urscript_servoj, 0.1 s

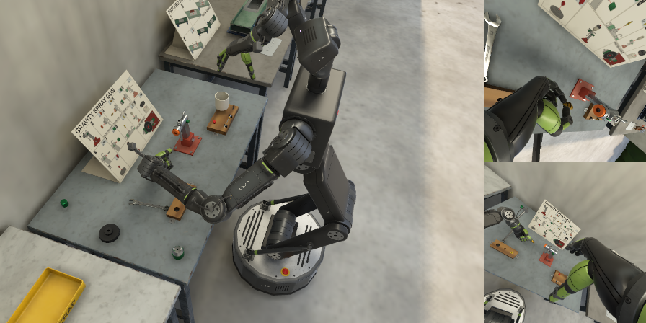R joints 143 13 -80 107 109 -98 97, 294 35 1298, 0 0 -100, 100 0 0, 96, tips 15 -12 123, 21 106 124, 4 106 125, -13 107 122, -28 104 102. L joints 41 38 -37 75 92 -76 79, 523 150 914, -21 -96 -19, -41 -9 91, 2, tips 18 -34 106, 18 -57 108, 7 -45 63, -10 -42 56, -22 -42 51. Torso joints 455. Base. Camera 0 1000 2042, 16 -62 -77, -95 -31 6
servoj([2.4938, 0.2249, -1.3979, 1.8638, 1.8991, -1.7094, 1.6849]) # right
rq_move(0) # right
set_thumb([0.015, -0.012, 0.123]) # right
set_index([0.021, 0.106, 0.124]) # right
set_middle([0.004, 0.106, 0.125]) # right
set_ring([-0.013, 0.107, 0.122]) # right
set_little([-0.028, 0.104, 0.102]) # right
servoj([0.7154, 0.6623, -0.6457, 1.3145, 1.6143, -1.3308, 1.3828]) # left
rq_move(249) # left
set_thumb([0.018, -0.034, 0.106]) # left
set_index([0.018, -0.057, 0.108]) # left
set_middle([0.007, -0.045, 0.063]) # left
set_ring([-0.010, -0.042, 0.056]) # left
set_little([-0.022, -0.042, 0.051]) # left
set_torso([0.455])
set_base([0.000, 0.000, 0.0000])

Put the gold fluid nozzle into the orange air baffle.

servoj([0.7031, 0.6396, -0.6216, 1.3016, 1.6564, -1.3180, 1.5105]) # left
rq_move(255) # left
set_thumb([0.019, -0.046, 0.100]) # left
set_index([0.021, -0.045, 0.101]) # left
set_middle([0.007, -0.044, 0.064]) # left
set_little([-0.021, -0.041, 0.051]) # left
set_base([0.000, 0.000, -0.0001])
